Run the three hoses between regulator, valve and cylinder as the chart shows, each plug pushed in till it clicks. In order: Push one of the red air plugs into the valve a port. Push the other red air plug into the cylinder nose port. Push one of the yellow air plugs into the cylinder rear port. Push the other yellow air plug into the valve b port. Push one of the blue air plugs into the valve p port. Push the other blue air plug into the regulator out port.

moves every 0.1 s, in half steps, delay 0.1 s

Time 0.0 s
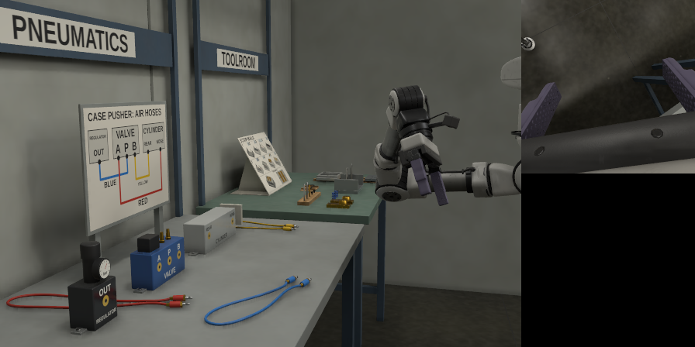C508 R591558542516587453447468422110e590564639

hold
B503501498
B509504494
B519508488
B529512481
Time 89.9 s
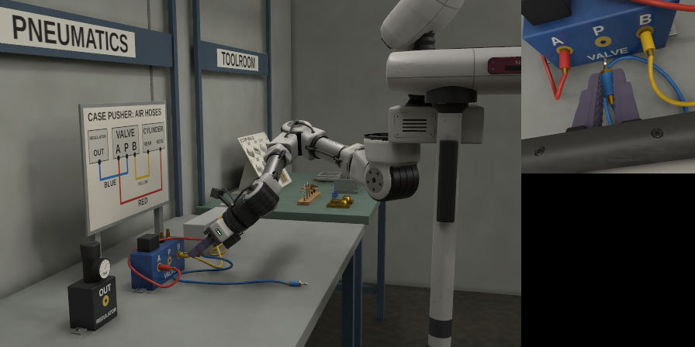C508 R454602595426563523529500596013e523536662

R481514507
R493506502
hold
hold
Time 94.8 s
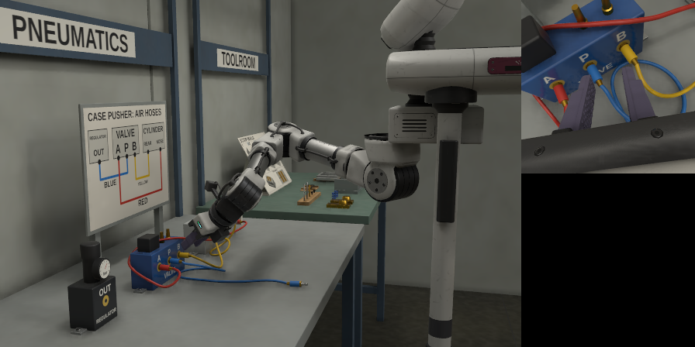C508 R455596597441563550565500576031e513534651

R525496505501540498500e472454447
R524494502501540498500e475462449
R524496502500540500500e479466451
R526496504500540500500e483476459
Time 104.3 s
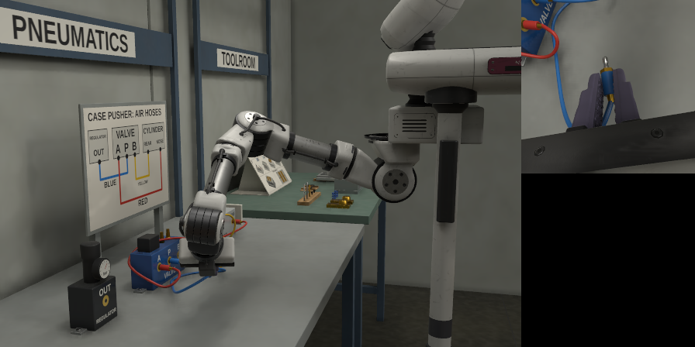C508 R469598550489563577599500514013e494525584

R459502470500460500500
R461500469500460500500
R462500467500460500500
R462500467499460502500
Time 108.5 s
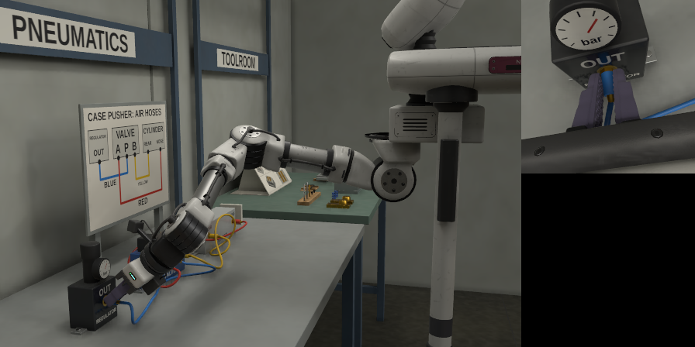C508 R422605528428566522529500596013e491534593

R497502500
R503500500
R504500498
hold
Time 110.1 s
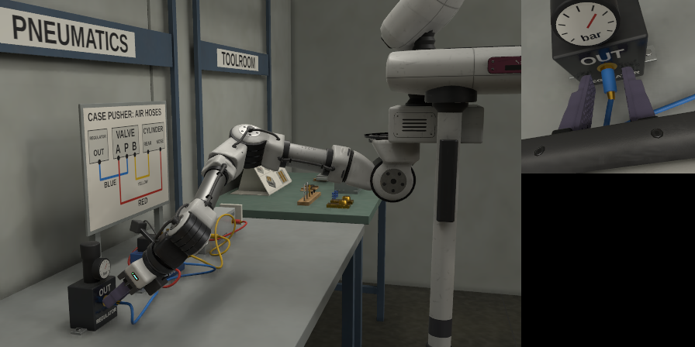C508 R423604527427564522529500596031e491532594

R531448500500502500500
R541438514500508503500e510468519
R549428532502514507500e511472530
R556428548503518508500e509482539
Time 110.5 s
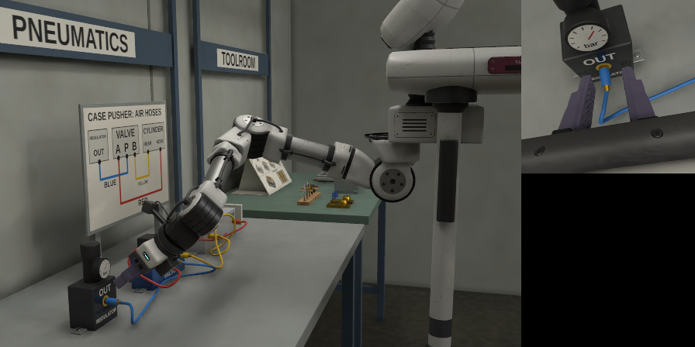C508 R431592530426563525533501594031e493526598

R560426556505520510500e508486543
R561432561505520510500e513476537
R564436563503522508500e518464531
R566440564505524507500e521458528
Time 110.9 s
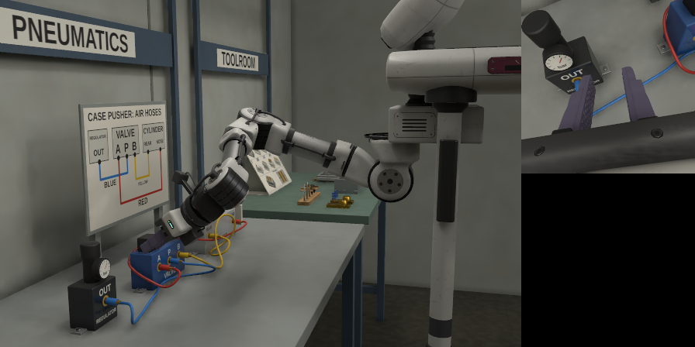C508 R444578542427557537545501589031e496521606

R566446564505524507500e520462525
R557460554505520504500e519470521
R540472540503514503500
R523484522502510501500
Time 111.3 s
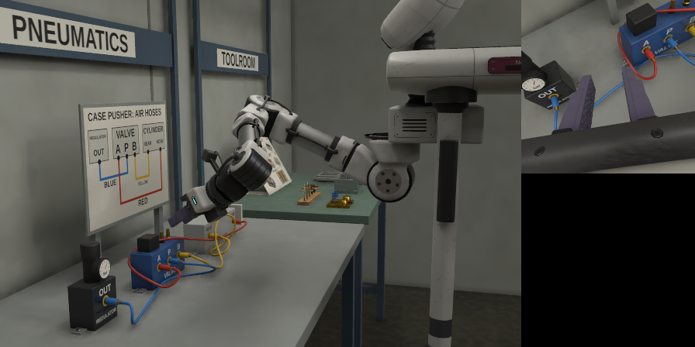C508 R456569552430554547557501582031e500515611

R509494511
hold
hold
R500500500
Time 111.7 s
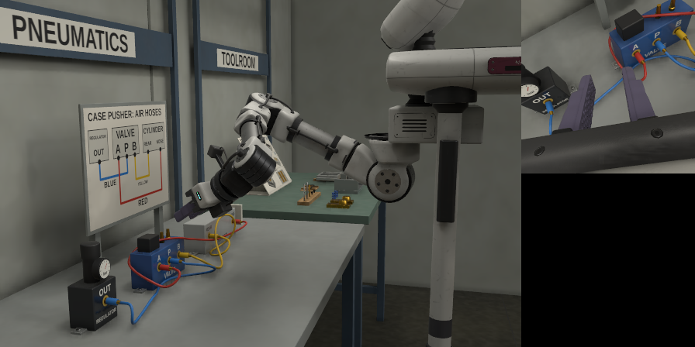C508 R457568554431553549559501581031e500514612

hold
hold
hold
hold
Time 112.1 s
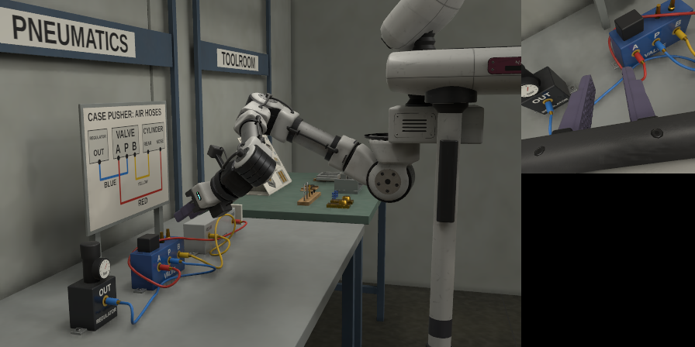C508 R457568554431553549559501581031e500514612

hold
hold
hold
hold
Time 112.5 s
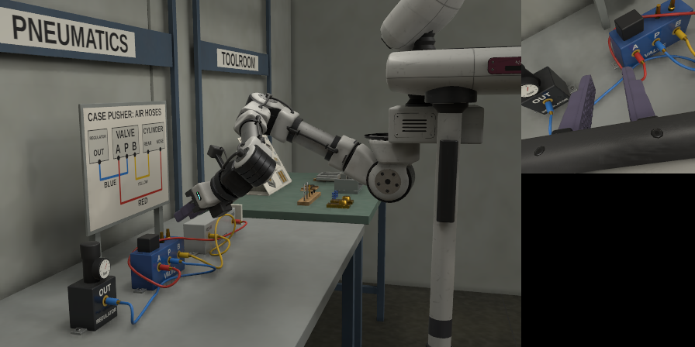C508 R457568554431553549559501581031e500514612

done
